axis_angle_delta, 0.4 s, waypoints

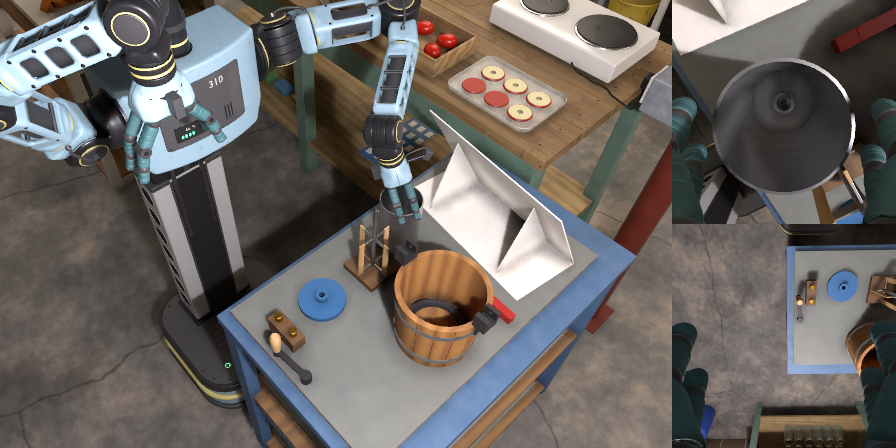R 372 -175 592, 0 0 -100, 0 100 0, 112, tips 19 -66 131, 19 66 131, -19 66 131, -19 -66 131. L 416 306 171, 13 22 -97, 87 -50 0, 112, tips 19 66 131, 19 -66 131, -19 -66 131, -19 66 131. Base. Camera 1019 -422 1199, -48 42 -77, 66 75 0

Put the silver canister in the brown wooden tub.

right position: 0.0 0.0 0.0; rotation: 0.68 -0.73 0.04 0.1
left position: 0.0 0.0 -2.0; rotation: -0.13 0.08 0.99 0.5
base: 0.0 0.0 0.0
